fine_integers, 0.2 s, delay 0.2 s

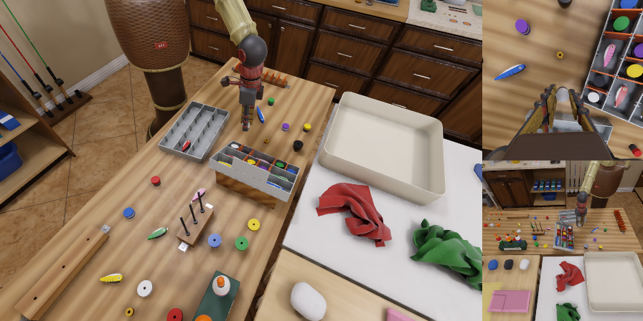R 811 166 93, 0 0 -100, 82 -57 1, 27. Base. Camera 1355 -143 707, -52 29 -81, 43 90 5
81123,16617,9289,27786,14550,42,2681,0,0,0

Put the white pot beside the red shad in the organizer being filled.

79531,10750,12366,28119,14075,10,2215,-1,1,1
